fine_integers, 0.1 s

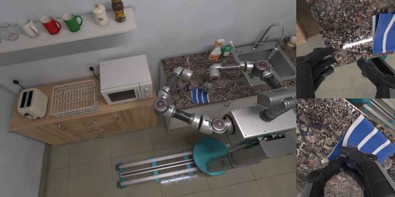R 493 84 978, -1 3 -100, -57 82 3, 0, tips 0 -10 146, 23 -2 145, 0 7 149, -23 1 146. L 496 315 1057, 0 0 -100, -36 -93 0, 45, tips 0 32 145, 23 -31 146, 0 -31 146, -23 -31 146. Base. Camera -165 688 2270, 47 -4 -88, -19 -98 -5
49345,8439,97767,9452,-29914,-529,0,0,-985,14585,2303,-226,14542,0,713,14886,-2303,60,14573,49614,31505,105689,-30877,5739,-75,4543,0,3238,14471,2303,-3109,14641,0,-3075,14622,-2303,-3116,14623,0,0,0

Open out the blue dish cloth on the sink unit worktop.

46043,9010,100541,9433,-29870,-535,15,0,-192,14244,2303,-270,14520,0,-162,14565,-2303,66,14576,50314,27314,104378,-30517,7061,-114,4554,0,3202,14468,2303,-3120,14635,0,-3034,14615,-2303,-3127,14617,-6,16,0
